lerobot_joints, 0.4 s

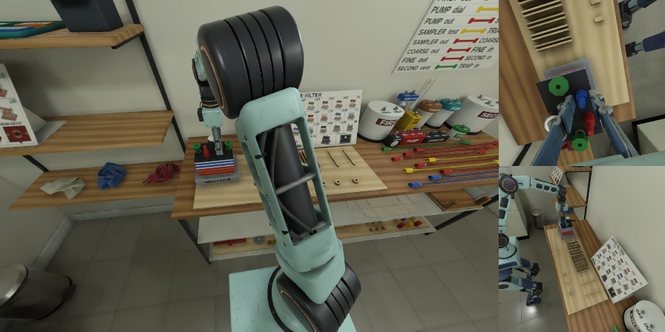R joints -32 28 -18 85 9 69 103, 532 174 202, 0 0 -100, -100 2 0, 32. Torso joints 353. Base. Camera -1 124 639, 68 -9 -73, -14 -99 0
{"j1.pos": -31.8, "j2.pos": 28.3, "j3.pos": -18.1, "j4.pos": 84.8, "j5.pos": 9.2, "j6.pos": 68.6, "j7.pos": 103.5, "grip.pos": 23, "t1.pos": 352.5, "forward.pos": 0.0, "left.pos": 0.0, "turn_left.pos": 0.0}

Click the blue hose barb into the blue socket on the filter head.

{"j1.pos": -31.7, "j2.pos": 28.4, "j3.pos": -18.0, "j4.pos": 84.6, "j5.pos": 9.2, "j6.pos": 68.9, "j7.pos": 103.4, "grip.pos": 24, "t1.pos": 352.5, "forward.pos": -0.1, "left.pos": 0.0, "turn_left.pos": 0.0}
